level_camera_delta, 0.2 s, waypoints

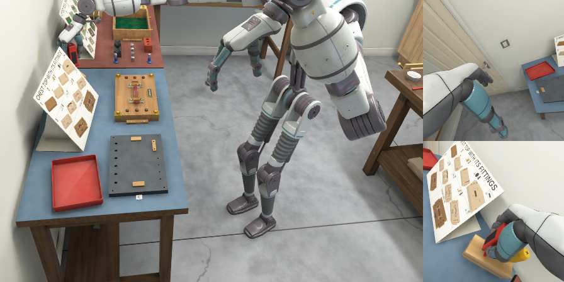R -590 939 1686, 1 100 0, -70 0 -71, 36, tips 21 30 153, 31 86 155, 6 86 154. L 111 492 859, 0 100 0, 86 0 51, 119, tips 21 14 152, 30 -130 154, 6 -130 154. Base. Camera 1906, 6 64 77, 99 -10 0

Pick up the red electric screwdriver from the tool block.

R500472500500500500485t504536488i499473492m500486495 L501500500 B500500500
